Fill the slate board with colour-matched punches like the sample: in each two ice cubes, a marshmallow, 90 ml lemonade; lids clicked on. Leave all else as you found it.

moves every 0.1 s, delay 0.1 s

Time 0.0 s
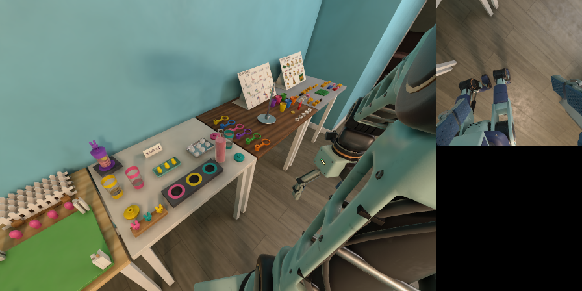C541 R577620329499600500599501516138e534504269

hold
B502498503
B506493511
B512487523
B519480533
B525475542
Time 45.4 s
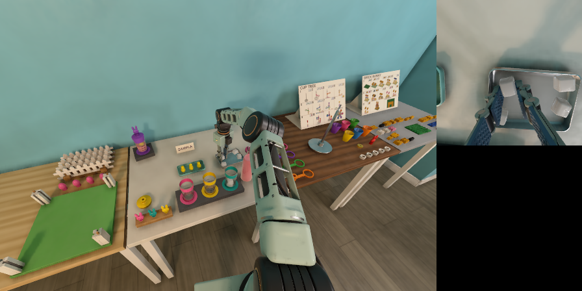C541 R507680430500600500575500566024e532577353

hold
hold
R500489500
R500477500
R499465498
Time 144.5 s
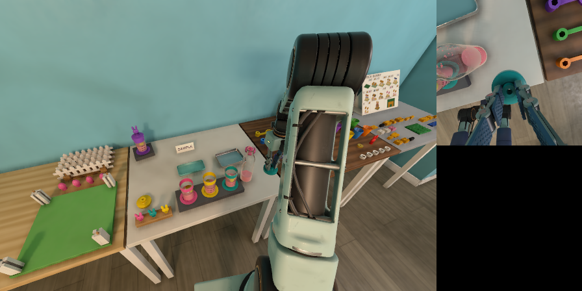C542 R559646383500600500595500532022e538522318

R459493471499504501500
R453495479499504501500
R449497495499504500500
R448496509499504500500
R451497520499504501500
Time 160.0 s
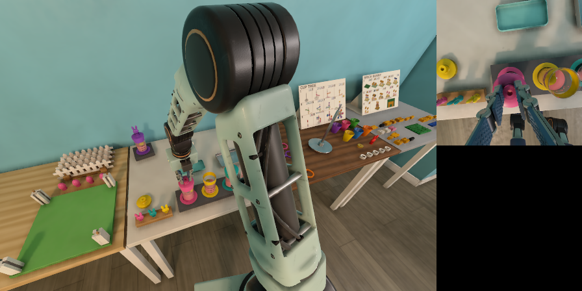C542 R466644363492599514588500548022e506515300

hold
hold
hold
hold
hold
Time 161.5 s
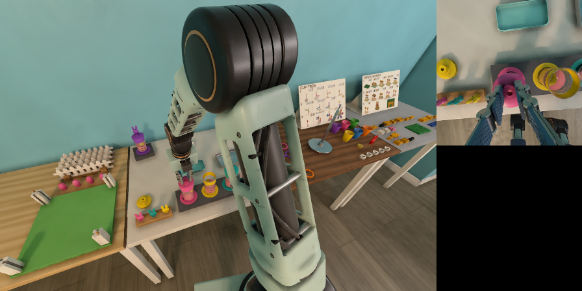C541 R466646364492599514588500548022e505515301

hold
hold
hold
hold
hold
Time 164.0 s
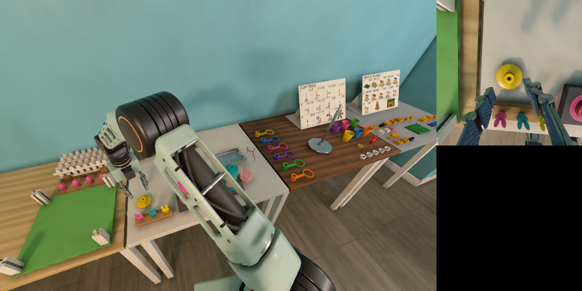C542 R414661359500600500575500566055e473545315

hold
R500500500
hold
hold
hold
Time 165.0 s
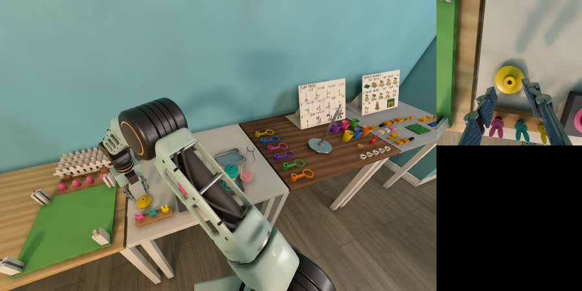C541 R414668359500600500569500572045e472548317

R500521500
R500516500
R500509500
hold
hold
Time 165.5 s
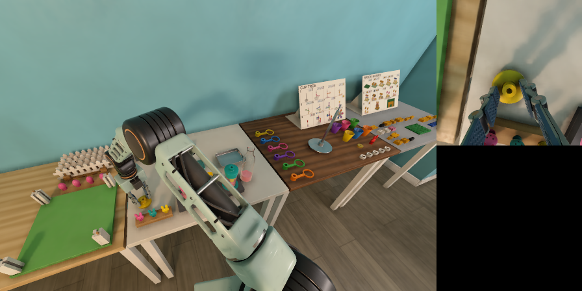C541 R414677360500600500563500577040e470554319

hold
R500500500500500500472
hold
hold
hold
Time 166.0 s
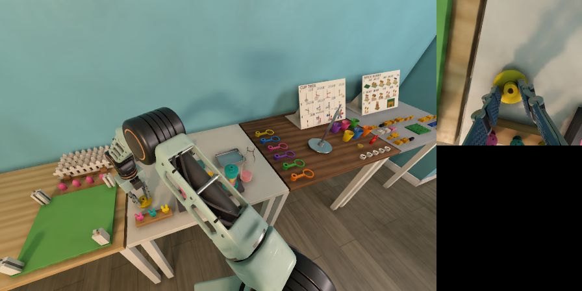C541 R414677360500600500563500577029e470554319

hold
hold
hold
hold
hold
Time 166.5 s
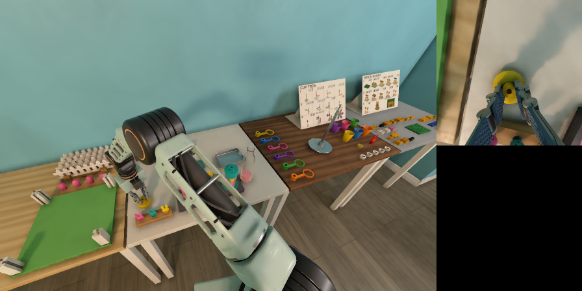C541 R414677360500600500563500577021e470554319

hold
hold
hold
hold
hold
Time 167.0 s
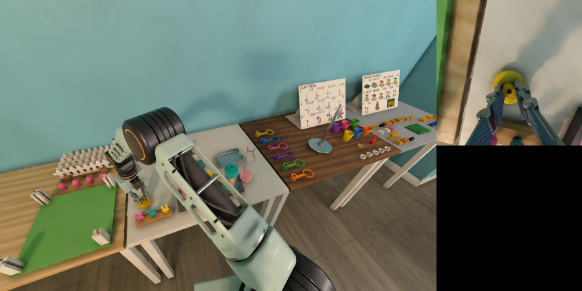C541 R414677360500600500563500577021e470554319

hold
hold
hold
hold
hold
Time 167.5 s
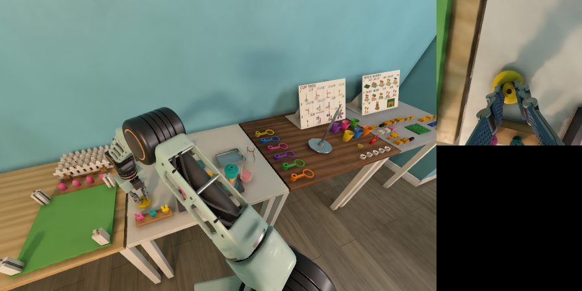C541 R414677360500600500563500577021e470554319

hold
hold
hold
hold
hold
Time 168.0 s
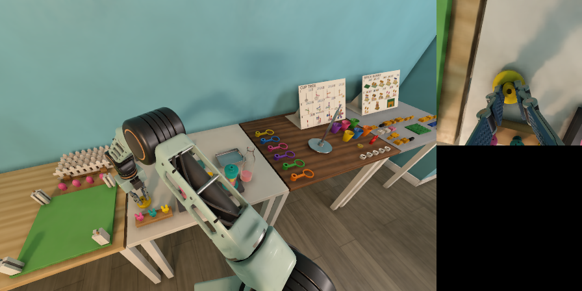C541 R414677360500600500563500577021e470554319

hold
hold
hold
hold
hold
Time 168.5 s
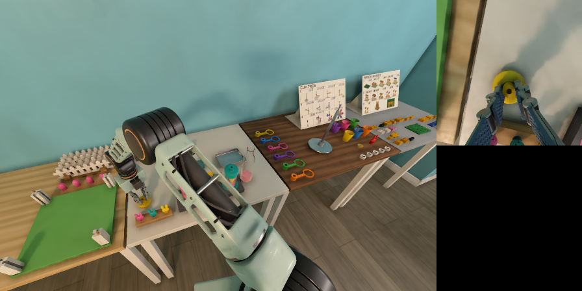C541 R414677360500600500563500577021e470554319

hold
hold
hold
hold
hold
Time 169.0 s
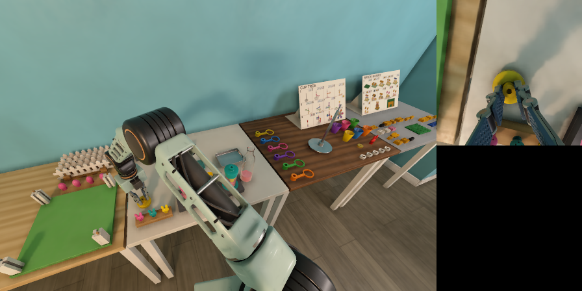C541 R414677360500600500563500577021e470554319

hold
hold
hold
hold
hold
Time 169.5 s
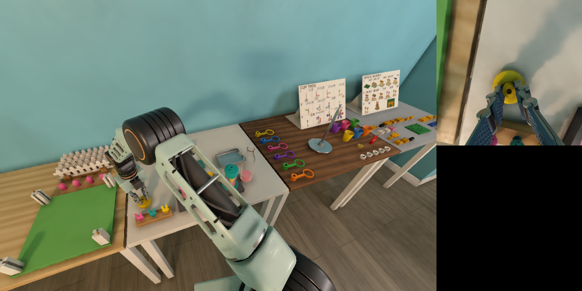C541 R414677360500600500563500577021e470554319

hold
hold
hold
hold
hold
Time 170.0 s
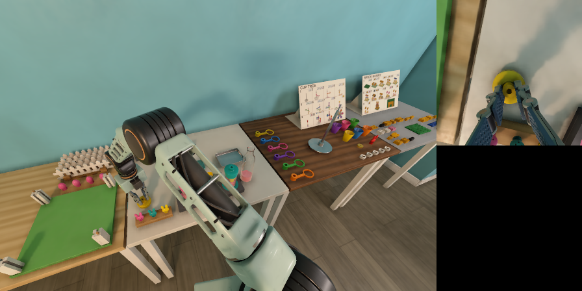C541 R414677360500600500563500577021e470554319

hold
hold
hold
hold
hold
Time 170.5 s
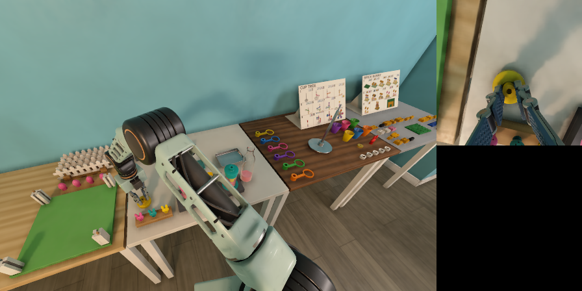C541 R414677360500600500563500577021e470554319

R503490502
R508479505500501500500
R519471511500504500500
R529470517500506500500
R535468522500507500500
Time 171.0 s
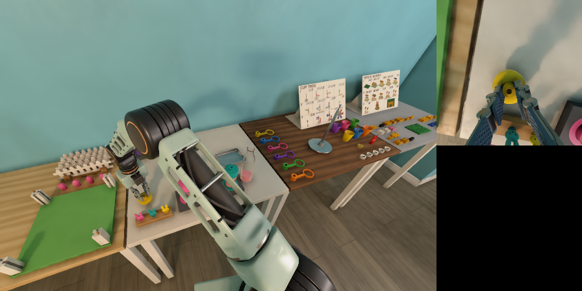C541 R418670362500600500565500576021e474548319

R536467523499507499500
R535468521499507499500
R535468520500507500500
R537468517500508500500
R539467515500509499500
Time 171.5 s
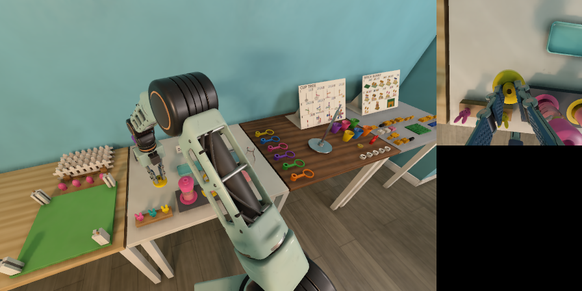C541 R439651374499600500576500566021e490534319

R539468511499509499500
R540469508500509499500
R545475504500509499500
R548482499500508500500
R549494494499507500500
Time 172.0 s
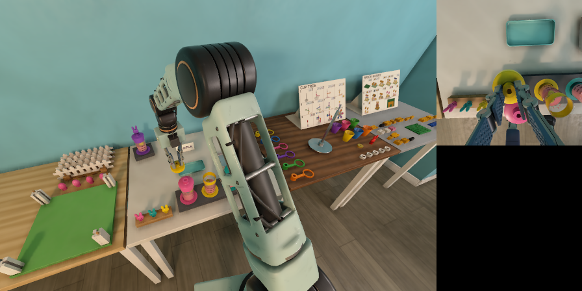C541 R459636379500600500585500553021e501524314

R550504491499505499500
R548510489500504499500
R543511489500504500500
R534510491500504500500
R524508494
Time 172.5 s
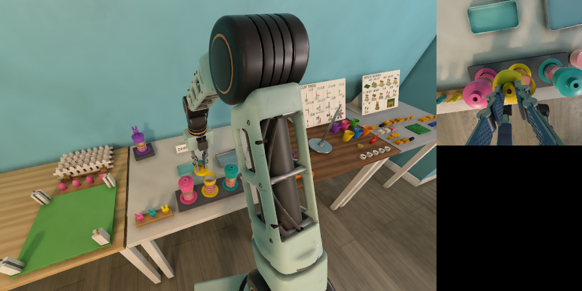C541 R486638374499600500590501544021e513517308

R512504497
hold
hold
hold
R500500500
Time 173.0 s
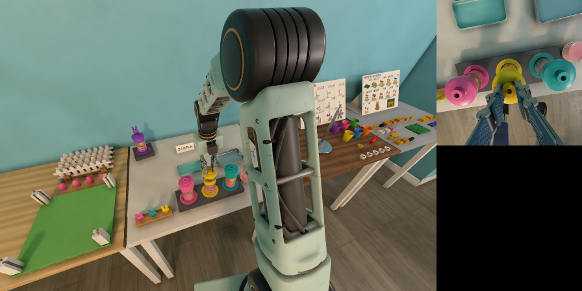C541 R491640372500600500590500543022e514516308

hold
hold
hold
hold
hold
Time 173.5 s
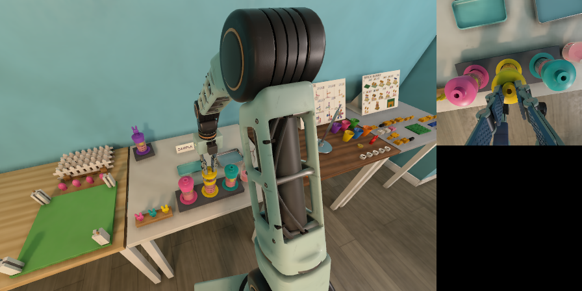C541 R491640372500600500590500543022e514516308

hold
hold
hold
R500505499
R500511498
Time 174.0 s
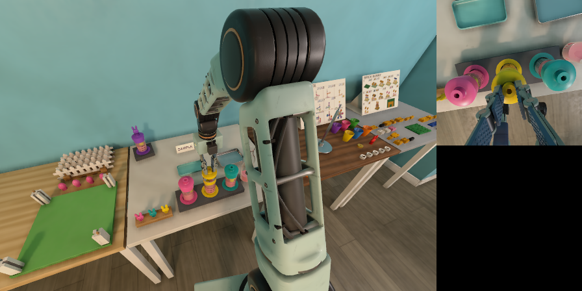C541 R491640372500600500590500543023e514516308

R500513498e493504505
R500511499e493504505
R500510500e496504505
R500510500e498504506
R500510499
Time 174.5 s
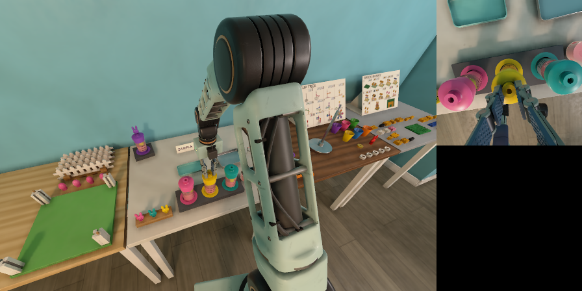C541 R491646372500600500590500543023e512518310

R500512499
R500513499
R500512499
R500507499
R500502499
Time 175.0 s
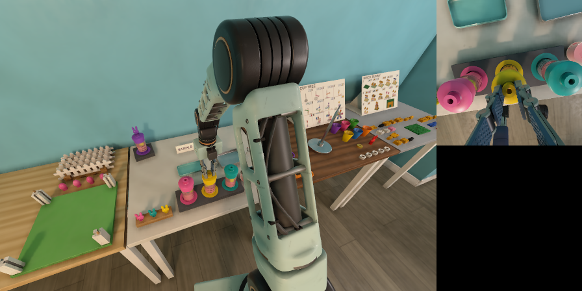C541 R490646373499600501590500543023e512518311

R500497499
R500493499
R500492500
hold
hold
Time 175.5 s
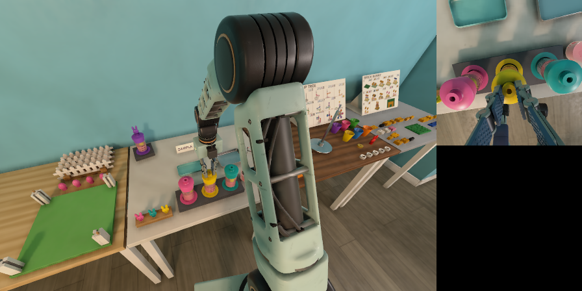C541 R491644372500600500590500543023e512517309

hold
hold
hold
hold
hold
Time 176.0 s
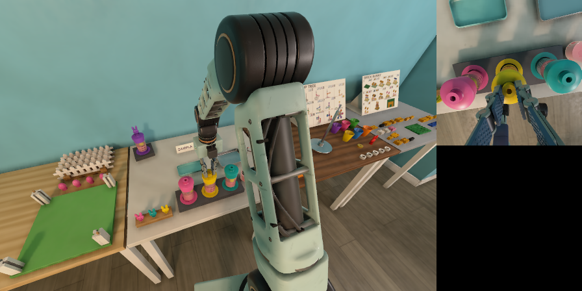C542 R491644372500600500590500543023e513517309

hold
R500504500
R500508500
R500507500
hold
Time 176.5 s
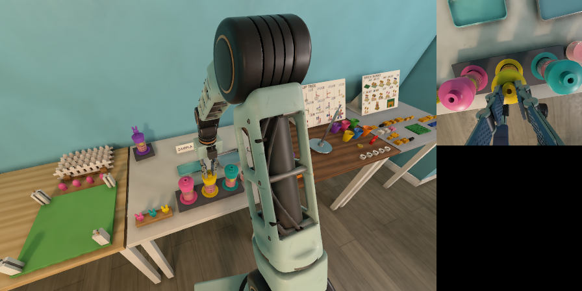C542 R491646372500600500590500543023e512518310

hold
R500501500500500500517
hold
hold
hold
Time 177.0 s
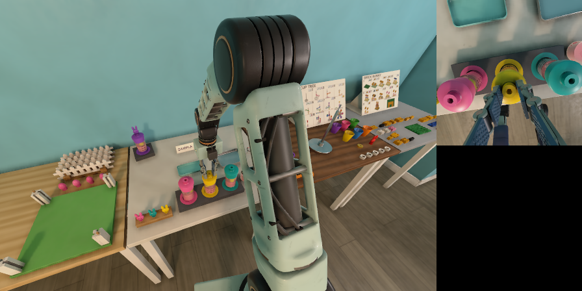C541 R491646372500600500590500543035e512518310

hold
hold
hold
hold
hold
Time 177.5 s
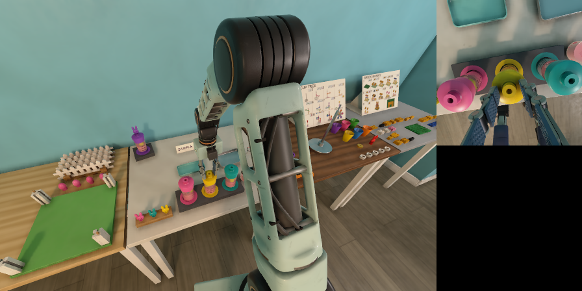C541 R491646372500600500590500543040e512518310

hold
hold
hold
hold
hold
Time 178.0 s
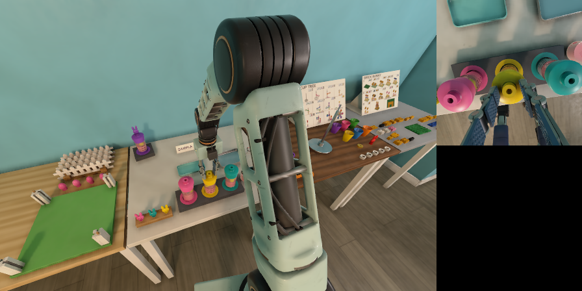C541 R491646372500600500590500543040e512518310

hold
hold
hold
hold
hold
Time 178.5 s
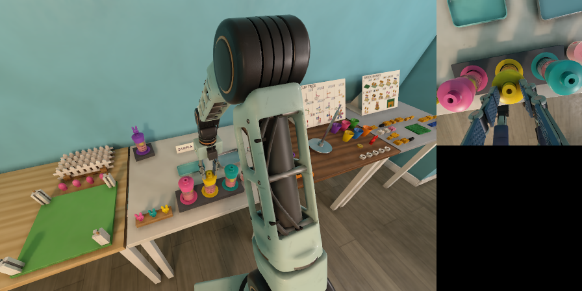C541 R491646372500600500590500543040e512518310

hold
hold
hold
hold
hold
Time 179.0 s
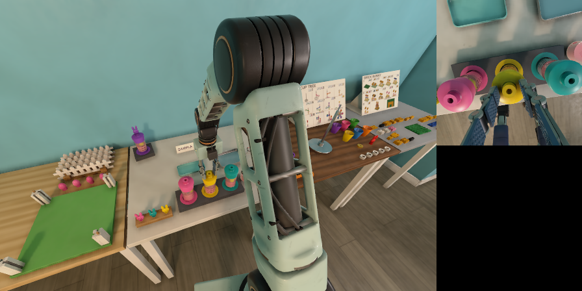C541 R491646372500600500590500543040e512518310

hold
hold
hold
hold
hold
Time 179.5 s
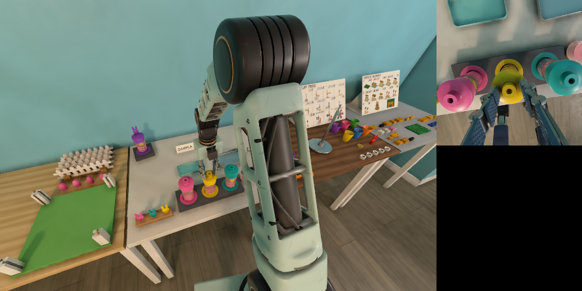C541 R491646372500600500590500543040e512518310

hold
hold
hold
hold
hold
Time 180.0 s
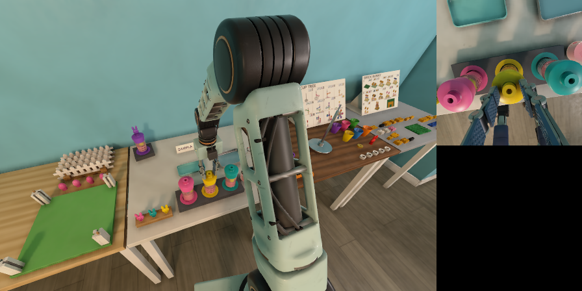C541 R491646372500600500590500543040e512518310

hold
hold
hold
hold
hold
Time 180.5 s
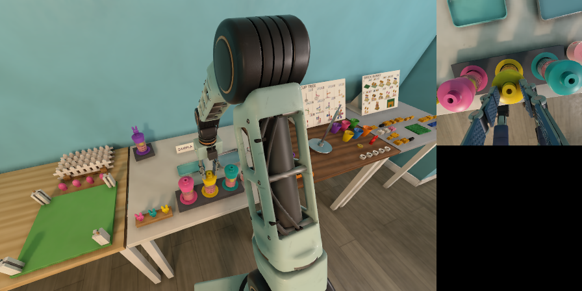C541 R491646372500600500590500543040e512518310

hold
hold
hold
hold
hold
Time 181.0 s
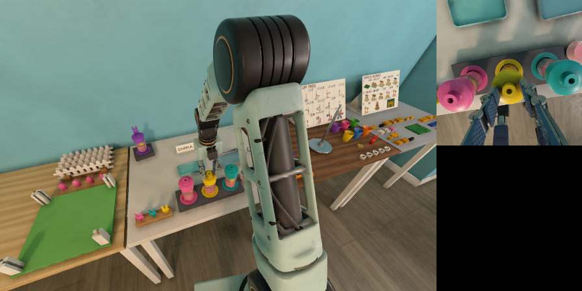C541 R491646372500600500590500543040e512518310

hold
hold
hold
hold
R499490499500500500505
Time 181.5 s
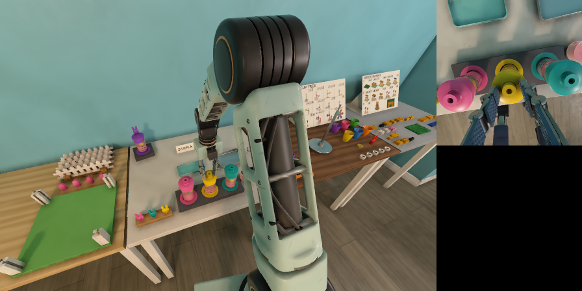C541 R491646372500600500590500543040e512518310

R497479498
R488470493500495500500
R478470487499489501500
R467478482499481502500
R461490478499475504500
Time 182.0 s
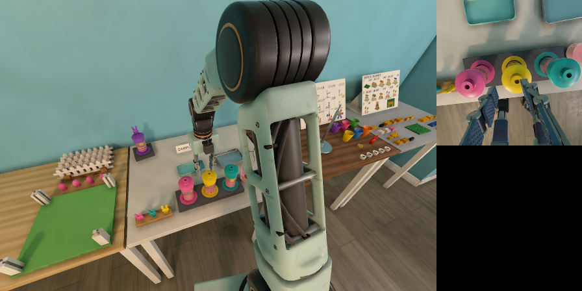C541 R486635369499600500587501550045e513514303

R457497476500472504500
R457499475500471504500
R457501475500471505500
R458503476500471505500
R459508476501471505500
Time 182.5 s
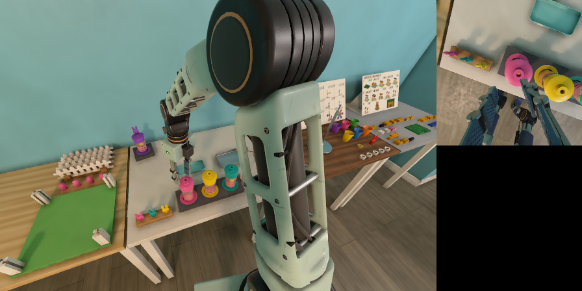C541 R464632356493600498551506586045e512513300

R462516479502472505500
R470528483502472505500
R480538488502472506500
R490542493503474506500
R497541498503476505500
